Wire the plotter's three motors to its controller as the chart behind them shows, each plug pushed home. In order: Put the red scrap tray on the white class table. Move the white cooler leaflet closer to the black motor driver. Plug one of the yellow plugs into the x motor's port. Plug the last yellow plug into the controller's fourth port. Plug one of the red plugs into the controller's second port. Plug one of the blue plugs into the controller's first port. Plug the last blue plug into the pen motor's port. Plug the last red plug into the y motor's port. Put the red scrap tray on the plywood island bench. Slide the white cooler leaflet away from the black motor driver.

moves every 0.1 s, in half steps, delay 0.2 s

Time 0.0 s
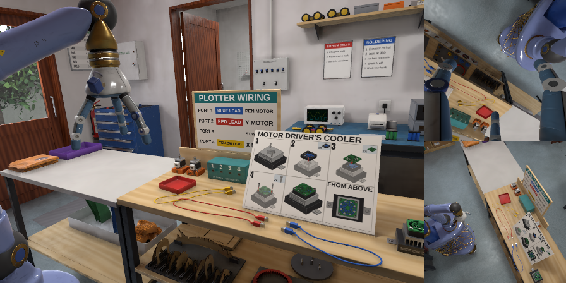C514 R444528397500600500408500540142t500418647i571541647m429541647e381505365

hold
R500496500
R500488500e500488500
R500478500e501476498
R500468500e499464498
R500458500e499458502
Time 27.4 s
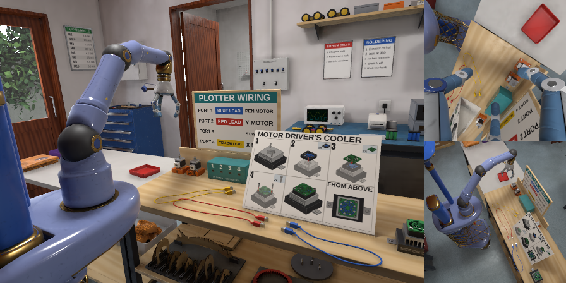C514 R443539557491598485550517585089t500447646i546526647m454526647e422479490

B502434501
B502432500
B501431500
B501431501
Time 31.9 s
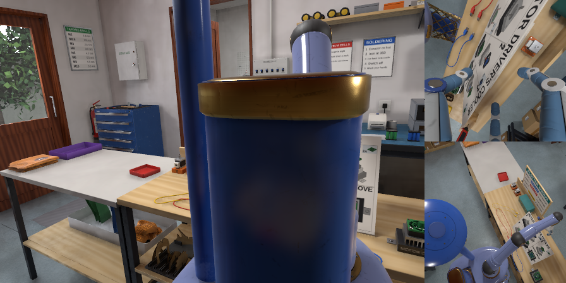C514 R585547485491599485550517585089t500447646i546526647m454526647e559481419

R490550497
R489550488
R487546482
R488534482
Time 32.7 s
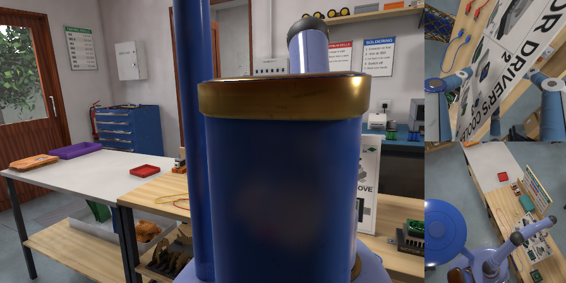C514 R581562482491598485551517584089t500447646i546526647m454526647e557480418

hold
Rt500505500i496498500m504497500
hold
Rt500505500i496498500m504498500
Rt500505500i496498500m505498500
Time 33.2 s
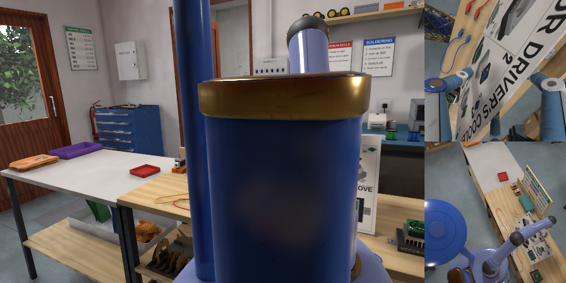C514 R581563481491598485551517584085t500450646i544525647m456525647e557480418

Rt500505500i496498500m505498500
Rt500505500i496497500m504498500
Rt500505500i496497500m504497500
Rt500505500i496497500m504497500
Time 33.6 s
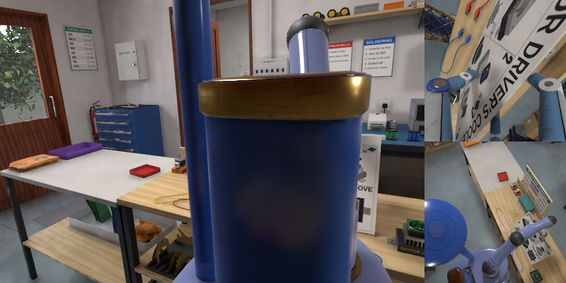C514 R581563481491598485551517584073t500457646i539523647m462522647e557480418

Rt500505500i495498500m504497500
Rt500505500i495498500m504498500
Rt500505500i495498500m505498500
Rt500505500i496497500m505498500
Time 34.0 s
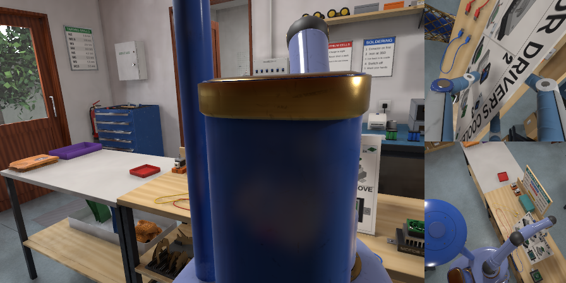C514 R581563481491598485551517584063t500462646i535520647m466520647e557480418

Rt500505500i496497500m505497500
Rt500504500i496497500m504497500
Rt500504500i495498500m504497500
Rt500504500i495498500m504497500
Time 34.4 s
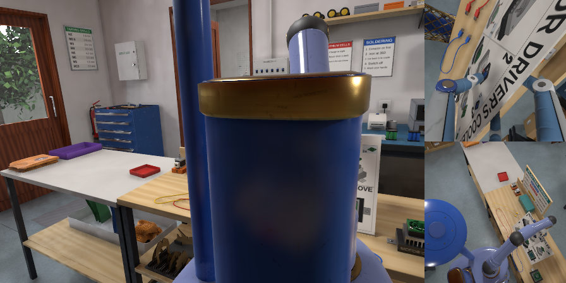C514 R581563481491598485551517584051t500468646i530517647m471517647e557480418

Rt500504500i495498500m505498500
Rt500504500i496497500m505498500
Rt500504500i496497500m505498500
Rt500504500i496497500m504497500
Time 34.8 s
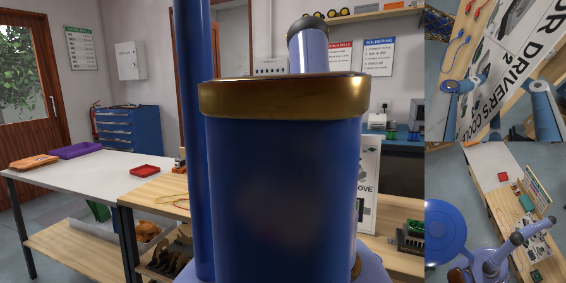C514 R581563481491598485551517584039t500473646i524515647m476514647e557480418

Rt500504500i495497500m504497500
Rt500504500i495497500m504497500
Rt500504500i495497500m505497500
Rt500504500i495497500m505497500
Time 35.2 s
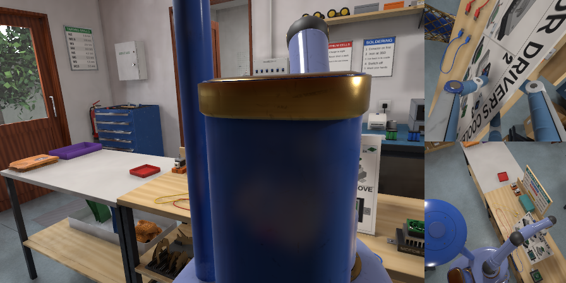C514 R581563481491598485551517584028t500478646i520511647m481511647e557480418

Rt500499500i495497500m505497500
Rt500499500i495497500m505497500
Ri495497500m505497500
Ri495497500m505497500
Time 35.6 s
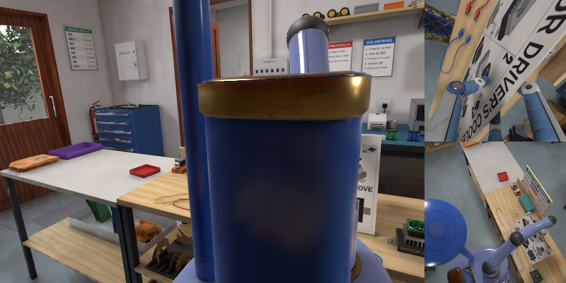C514 R581563481491598485551517584018t500480647i514508647m486508647e557480418

Ri495497500m505497500
Ri495497499m505497499
Ri495497499m505497499
Rt500507498i491495495m509495495
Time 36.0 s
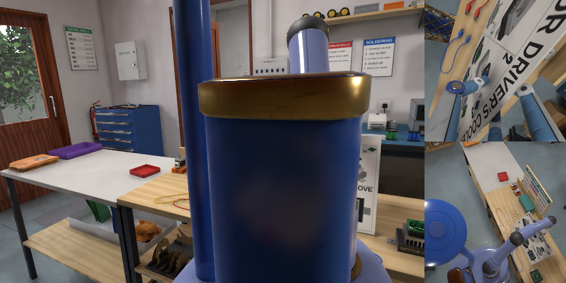C514 R581563481491598485551517584010t500479647i508505647m492505647e557480418

Rt500517492i480489485m520489485
Rt500526485i470484473m530484473
Rt500525485i469485471m532485471
Rt500523486
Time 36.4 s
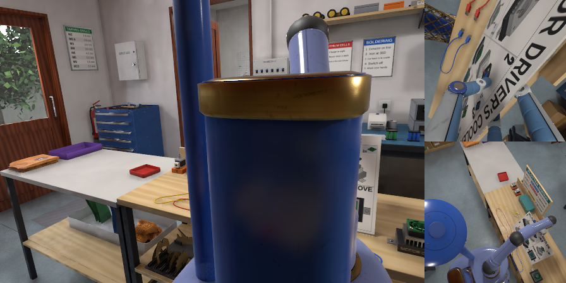C514 R581563481491598485551517584001t500485645i505500645m495500645e557480418

Ri469486472
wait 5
R502498501
hold
Ri469487472
Ri469485472m531485472
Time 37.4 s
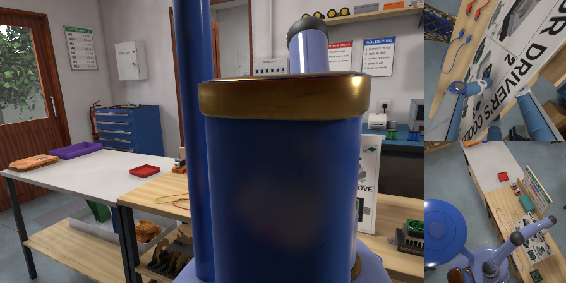C514 R581563481491598485551518584000t500486644i505500645m495500645e557480418

R498498499
R497494495
R493492488
R488486478
R482480470
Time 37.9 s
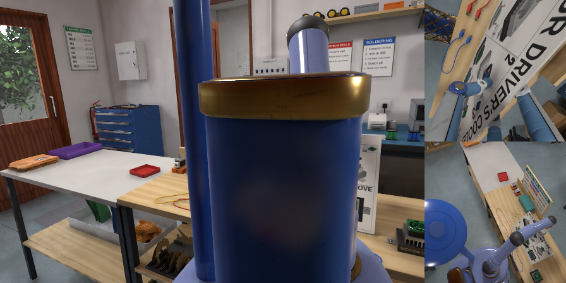C514 R581562481491598485551518584000t500486644i505500645m495500645e557479418

R479474465
R479466463
R479456463
R481448465
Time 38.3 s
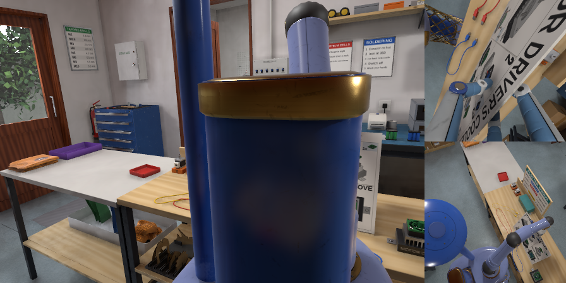C514 R577558474491599485551517584000t500486644i505500645m495500645e554474412

R487440471t500522486
R495434480
R504432487
R507434491
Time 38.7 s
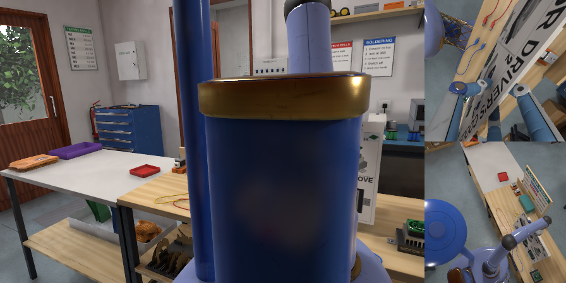C514 R574547468491599486551517585000t500486644i505499645m495499645e551467403

R505450495
R505466497
R502482499
hold
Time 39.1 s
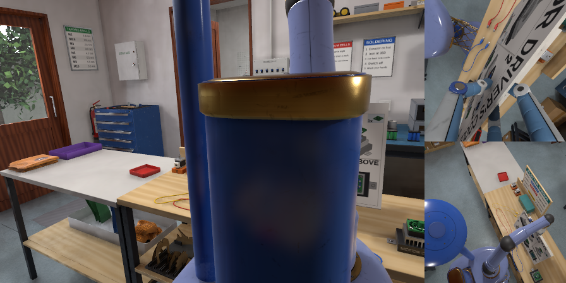C514 R575534466491599485551517585000t500486644i505499645m496499645e551465400

hold
hold
hold
hold
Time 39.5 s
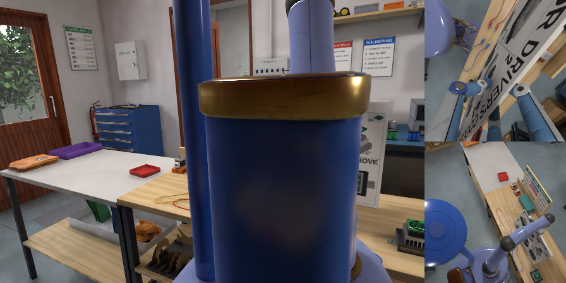C514 R575534466491599485551517585000t500486644i505499645m495499645e551465400

R501500498
hold
hold
hold
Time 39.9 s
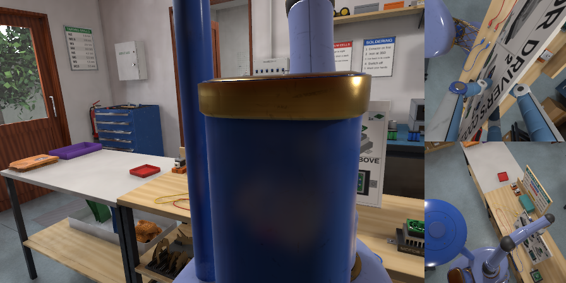C514 R575534466491598485551517585000t500486644i505499645m495499645e551465400

R509498505
R520496512
R538498519
R554498522
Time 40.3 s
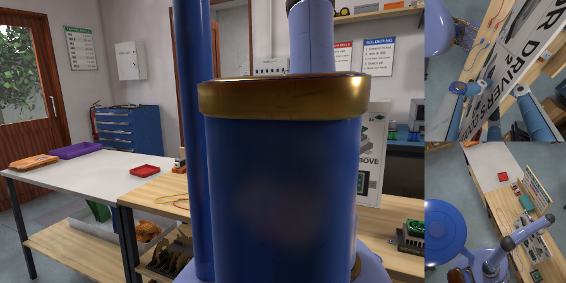C514 R576534467491599485551517585000t500486644i505499645m495499645e552465400

R569498513
R579498501
R584500482
R586500466
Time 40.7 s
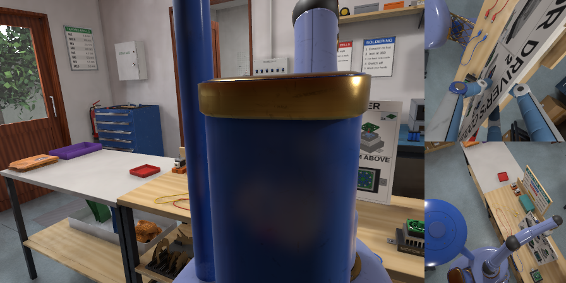C514 R588534470491598485550518585000t500486644i505499645m495499645e557470406

R584502459
R583504457
R580510458
R576518459
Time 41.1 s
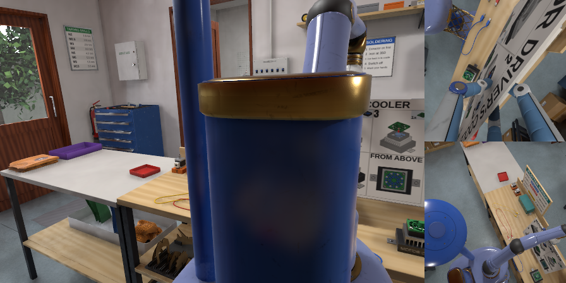C514 R607534464491598485550517585000t500486644i505499645m496499645e565472407

R564530466498498499500
R547542472
R530548483
R515550490
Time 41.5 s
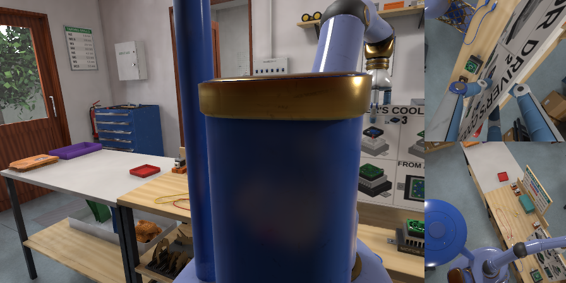C514 R623541455491598485550518585000t500486644i505499645m496499645e573475406

R505548497
R501544498
R500536500
R501528502
